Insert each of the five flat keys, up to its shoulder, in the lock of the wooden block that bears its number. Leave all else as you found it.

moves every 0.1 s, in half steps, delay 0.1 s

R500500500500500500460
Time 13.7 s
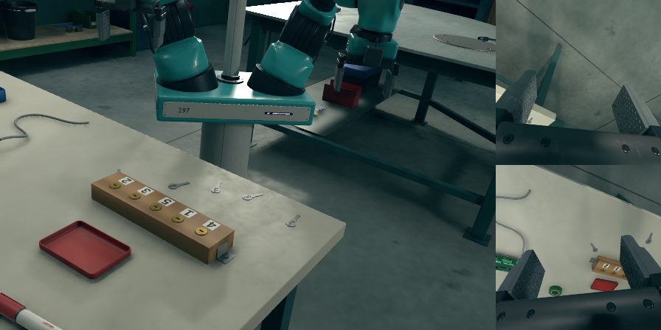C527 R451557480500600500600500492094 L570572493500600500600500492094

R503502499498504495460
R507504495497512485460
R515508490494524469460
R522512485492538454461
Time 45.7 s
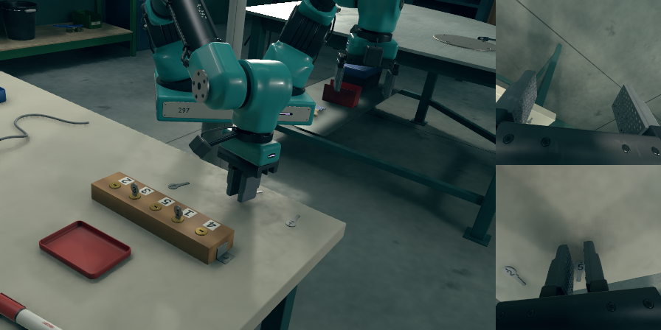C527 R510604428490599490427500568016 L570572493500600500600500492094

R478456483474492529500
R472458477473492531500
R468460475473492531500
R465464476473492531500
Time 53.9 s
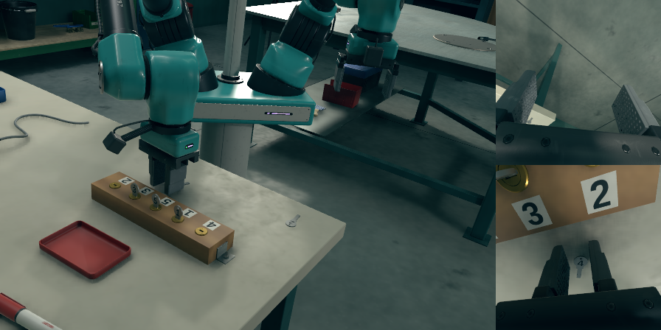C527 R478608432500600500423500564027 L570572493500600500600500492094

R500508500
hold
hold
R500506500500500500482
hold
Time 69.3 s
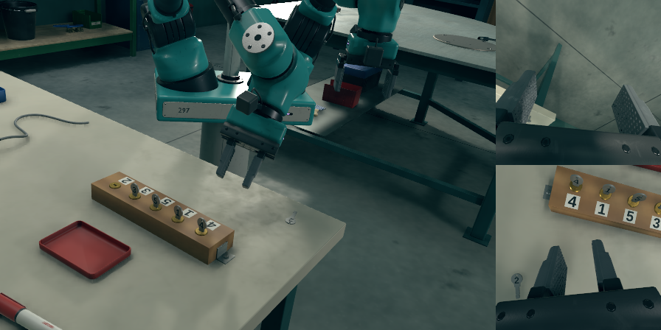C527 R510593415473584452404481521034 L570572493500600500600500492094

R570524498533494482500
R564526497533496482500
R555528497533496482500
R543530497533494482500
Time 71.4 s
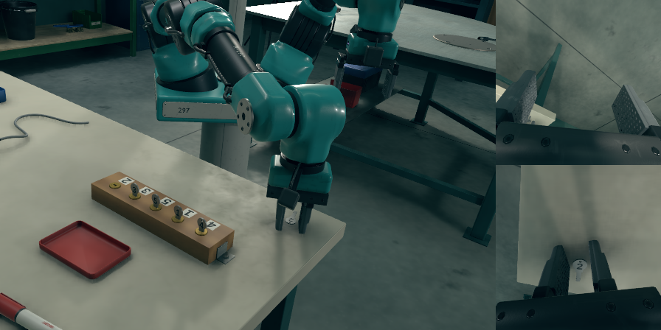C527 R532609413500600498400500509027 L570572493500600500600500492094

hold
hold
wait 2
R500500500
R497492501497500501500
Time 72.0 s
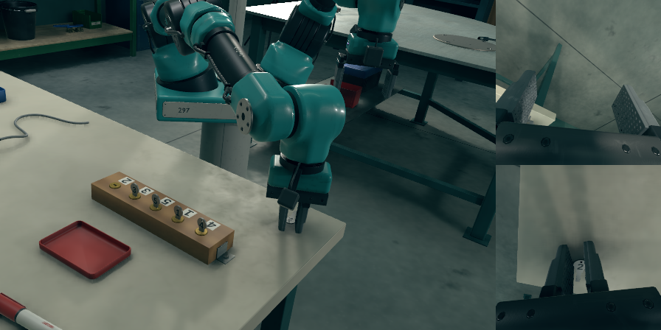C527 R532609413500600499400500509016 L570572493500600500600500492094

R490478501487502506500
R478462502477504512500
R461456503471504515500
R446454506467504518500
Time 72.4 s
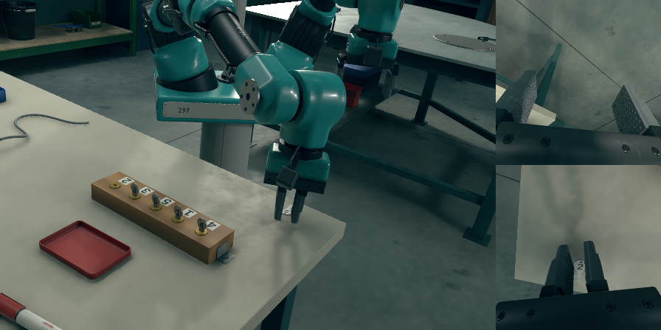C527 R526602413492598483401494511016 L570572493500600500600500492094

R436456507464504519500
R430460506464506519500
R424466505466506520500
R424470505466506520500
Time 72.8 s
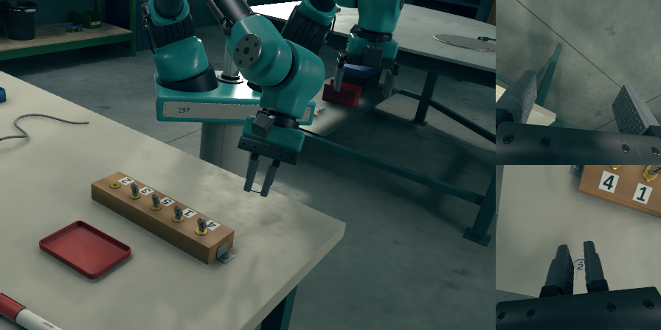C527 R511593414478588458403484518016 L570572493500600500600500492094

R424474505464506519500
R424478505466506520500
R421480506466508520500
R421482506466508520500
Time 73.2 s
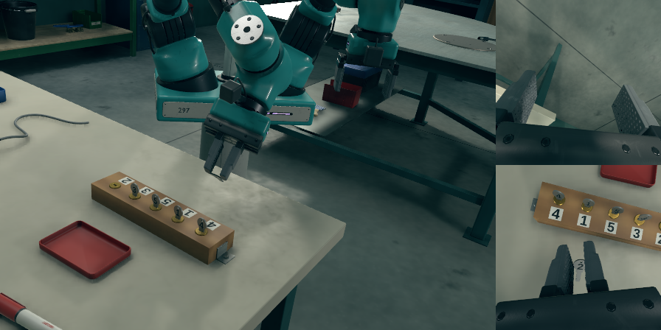C527 R494588416465570438407477527016 L570572493500600500600500492094

R419484505463508520500
R420488503463508520500
R421490506466508520500
R421492506466508520500
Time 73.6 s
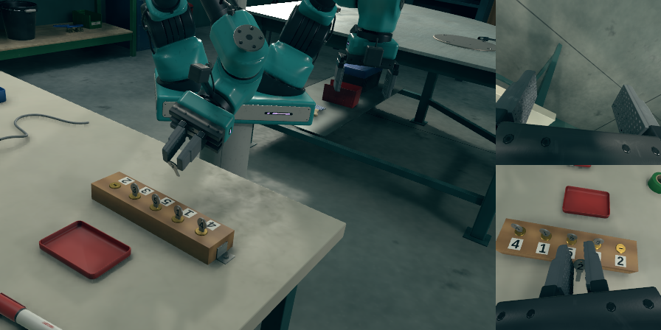C527 R477585417453546425412473538016 L570572493500600500600500492094

R426496504463508520500
R435500505463508520500
R449504505464506519500
R460508505464506519500
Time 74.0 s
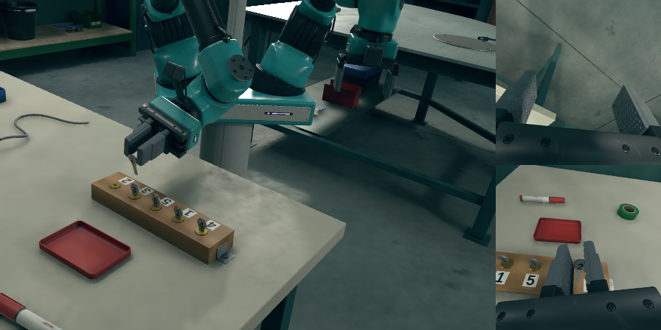C527 R463585418446517418417473549016 L570572493500600500600500492094

R475512504471506515500
R486514504480506511500
R495508502490504506500
R498504499496502502500
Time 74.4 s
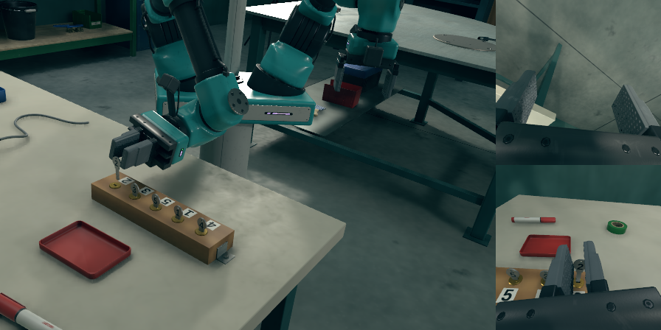C527 R459587419442500418421474556016 L570572493500600500600500492094

hold
R500500500
R500500500
R499504497502500504500
R499510493504502509500
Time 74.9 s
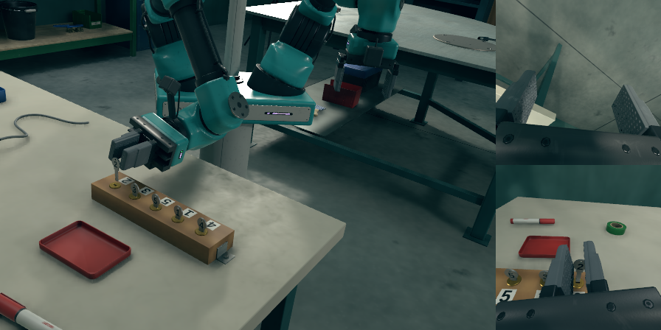C527 R459587418442499418422473556016 L570572493500600500600500492094

R500510496
R501506498
R500506500
R500508500
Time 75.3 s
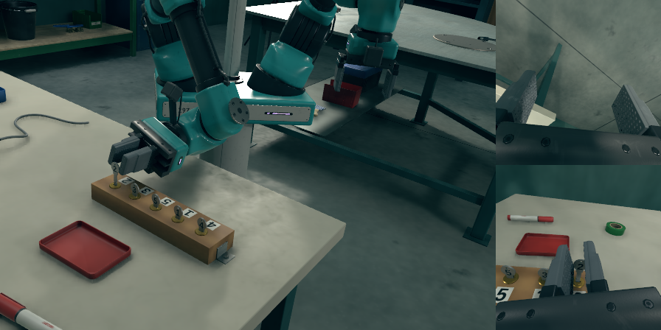C527 R459589418441498419423470556016 L570572493500600500600500492094

hold
hold
hold
R498504499507502495500
R497508498516504488500
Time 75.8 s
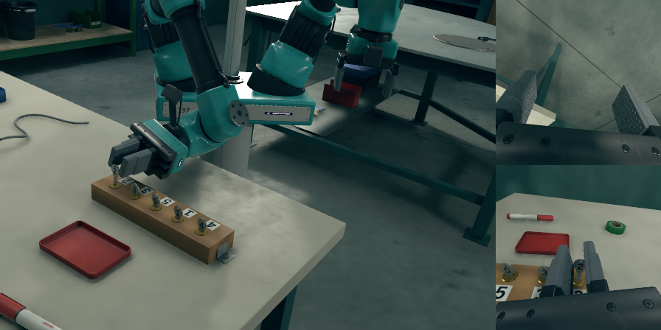C527 R459590418441499419423470556016 L570572493500600500600500492094

R497512498522508485500
R498516496523510483500
R498514496521508484500
R498512499516504488500
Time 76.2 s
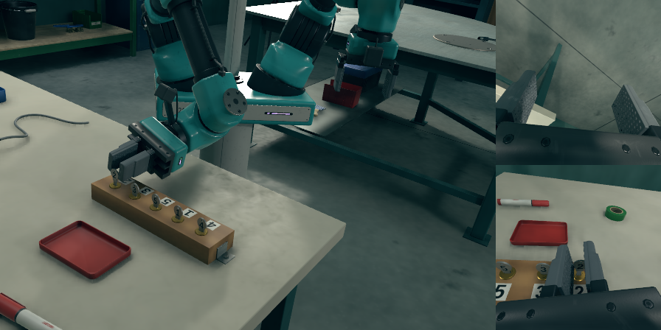C527 R459593417437518424423470556016 L570572493500600500600500492094

R498512499508502493500
R498510499504502498500
R500506500
hold
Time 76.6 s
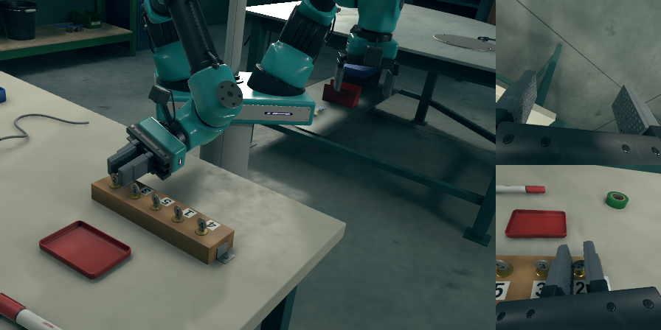C527 R458594417437525427423470556016 L570572493500600500600500492094

hold
R500506500500500500510
R500504500500500500509
hold
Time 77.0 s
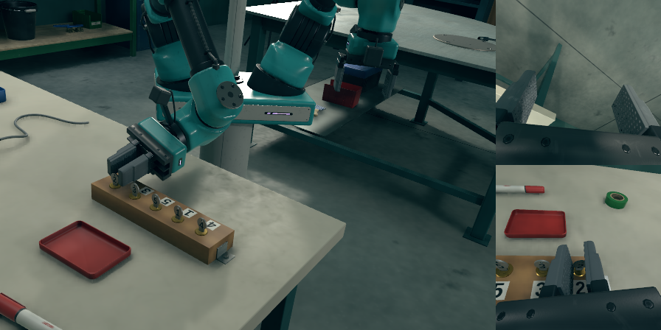C527 R458595417437525427423470556026 L570572493500600500600500492094

hold
R500498500501500498509
R502492504505500496500
R508480509509500492500
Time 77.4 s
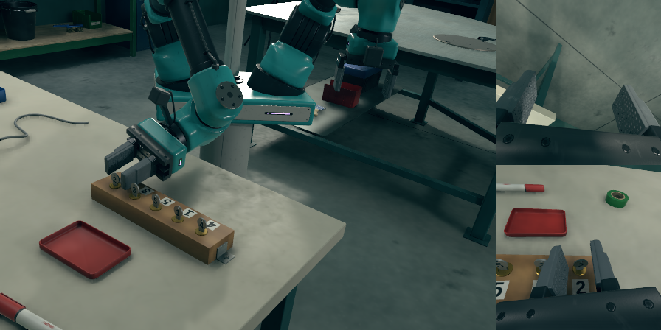C527 R459594417437527427423470556034 L570572493500600500600500492094

R516468516513500489500
R523458524517500487500
R528452532519498483500
R527452534519500483500
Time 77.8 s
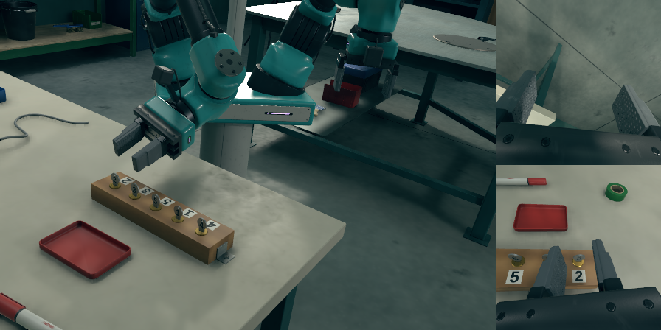C527 R463585423441541431419472552034 L570572493500600500600500492094

R523458529518500485500
R519470520515500486500
R513480514513500489500
R508490507508500493500
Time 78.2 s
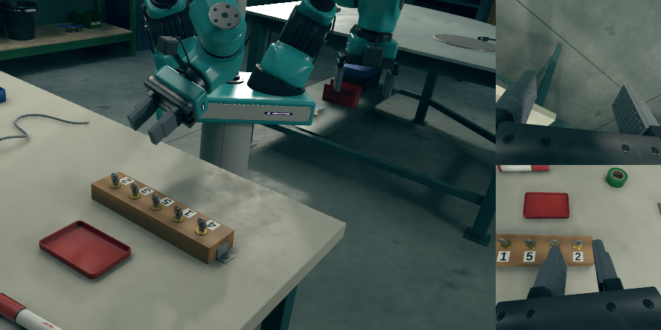C527 R468578428446555436417474549034 L570572493500600500600500492094

hold
hold
hold
hold
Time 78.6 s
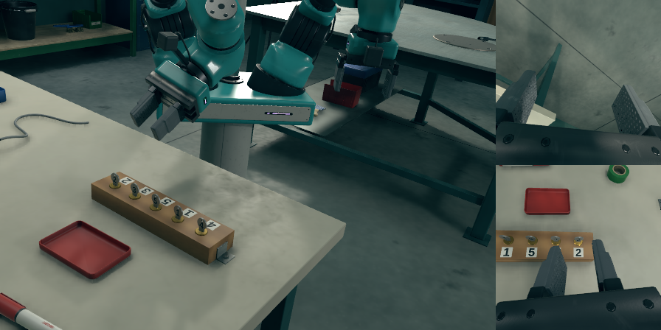C527 R468578428446556437416475549034 L570572493500600500600500492094

hold
hold
hold
hold
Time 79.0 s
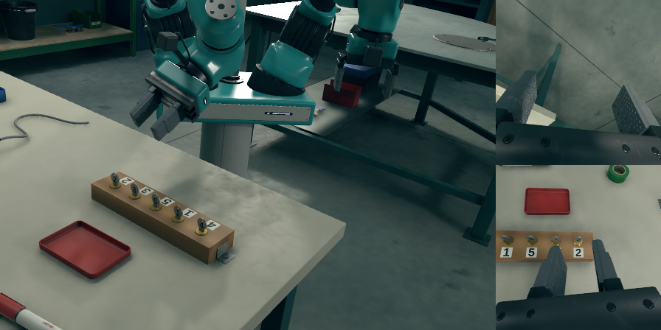C527 R468578428446556437416475549034 L570572493500600500600500492094

hold
hold
hold
hold
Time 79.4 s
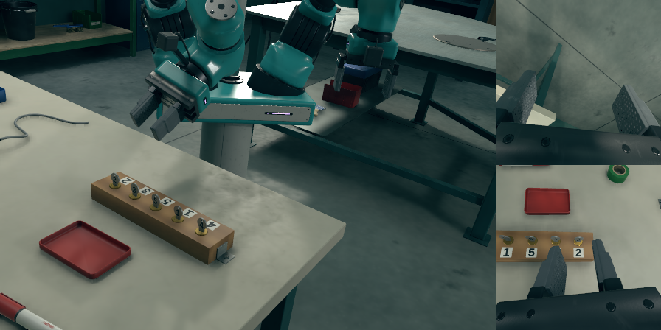C527 R468578428446556437416475549034 L570572493500600500600500492094

done
